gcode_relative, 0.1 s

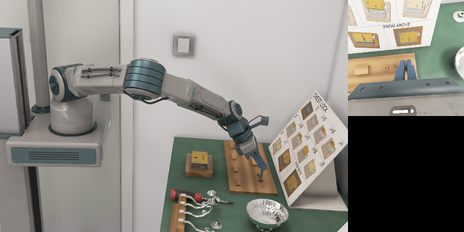R 707 -119 93, 58 -8 -81, -11 -99 1, 5. Base. Camera 328 -1328 779, 6 92 -39, 100 -4 4

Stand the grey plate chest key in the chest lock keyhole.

G91 G1 X-16.3 Y11.2 Z6.5 A0.2 B0.0 C0.0 S0.1
